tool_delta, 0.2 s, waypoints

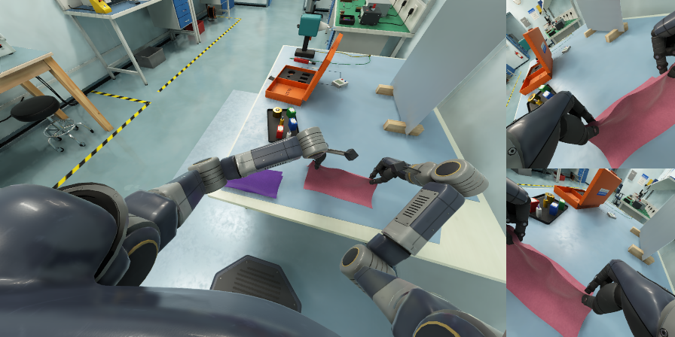R 438 528 326, -17 99 4, 18 0 98, 0, tips 16 35 125, 18 50 125, 6 44 64, -10 41 57, -21 41 52. L 250 527 390, 15 99 -8, -46 0 -89, 0, tips 15 -37 125, 17 -51 125, 6 -44 64, -10 -41 58, -22 -41 52. Base. Camera 615, 0 82 58, 100 0 0

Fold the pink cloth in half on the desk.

R505501477501500499500t500512496i502490496m500501500r499501499l500501499 L503500478t501480493i503516493m500499499r500498498l500499499 B500500500
